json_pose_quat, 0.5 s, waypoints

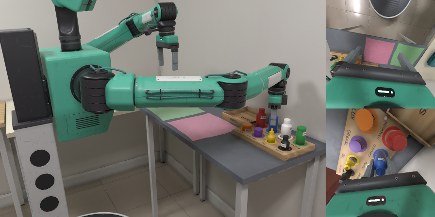R 782 -295 72, -1 0 -100, 76 64 0, 35. L 421 -48 317, 0 0 -100, 0 100 0, 110. Base. Camera -132 -1101 546, 42 85 -33, 89 -46 -5
{"right": {"position": [0.782, -0.295, 0.072], "rotation": [0.002, -0.421, -0.907, 0.002], "gripper": 0.035}, "left": {"position": [0.421, -0.048, 0.317], "rotation": [0.001, 0.000, -1.000, -0.001], "gripper": 0.110}, "base": [0.000, 0.000, 0.000]}

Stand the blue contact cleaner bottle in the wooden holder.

{"right": {"position": [0.782, -0.295, 0.058], "gripper": 0.024}, "left": {"rotation": [0.000, 0.000, -1.000, 0.000]}}
